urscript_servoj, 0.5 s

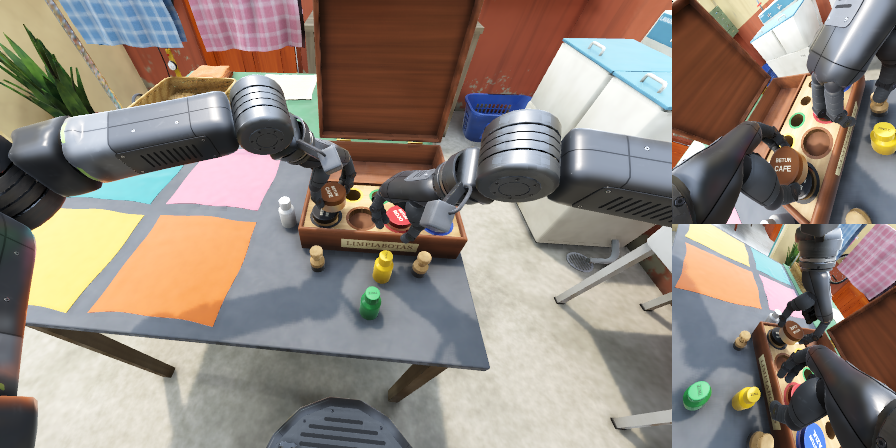R joints 107 46 -91 123 78 -59 34, 438 -67 927, 0 0 -100, 67 74 0, 34, tips 15 23 124, 23 72 125, 6 73 125, -10 41 65, -21 39 59. L joints 103 37 -88 107 75 -63 36, 517 52 927, 0 0 -100, -78 62 0, 48, tips 15 -16 124, 24 -79 125, 6 -79 125, -10 -43 56, -22 -42 51. Torso joints 202. Base. Head 5 42. Camera 144 7 1282, 64 6 -77, 9 -100 -1
servoj([1.8633, 0.8014, -1.5868, 2.1421, 1.3648, -1.0336, 0.5969]) # right
rq_move(164) # right
set_thumb([0.015, 0.023, 0.124]) # right
set_index([0.023, 0.072, 0.125]) # right
set_middle([0.006, 0.073, 0.125]) # right
set_ring([-0.010, 0.041, 0.065]) # right
set_little([-0.021, 0.039, 0.059]) # right
servoj([1.7996, 0.6468, -1.5374, 1.8659, 1.3023, -1.0960, 0.6320]) # left
rq_move(127) # left
set_thumb([0.015, -0.016, 0.124]) # left
set_index([0.024, -0.079, 0.125]) # left
set_middle([0.006, -0.079, 0.125]) # left
set_ring([-0.010, -0.043, 0.056]) # left
set_little([-0.022, -0.042, 0.051]) # left
set_torso([0.202])
set_base([0.000, 0.000, 0.0000])
set_head([0.0861, 0.7346])

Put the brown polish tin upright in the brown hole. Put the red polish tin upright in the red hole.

servoj([1.7930, 0.8021, -1.6187, 2.2291, 1.2348, -1.0101, 0.6797]) # right
rq_move(150) # right
set_thumb([0.015, 0.020, 0.124]) # right
set_index([0.024, 0.075, 0.125]) # right
set_middle([0.006, 0.075, 0.125]) # right
set_ring([-0.010, 0.041, 0.066]) # right
set_little([-0.021, 0.040, 0.060]) # right
servoj([1.7934, 0.4870, -1.5592, 1.7870, 1.2805, -1.0764, 0.6536]) # left
rq_move(166) # left
set_thumb([0.017, -0.034, 0.122]) # left
set_index([0.022, -0.071, 0.125]) # left
set_middle([0.006, -0.070, 0.123]) # left
set_base([0.000, 0.000, 0.0003])
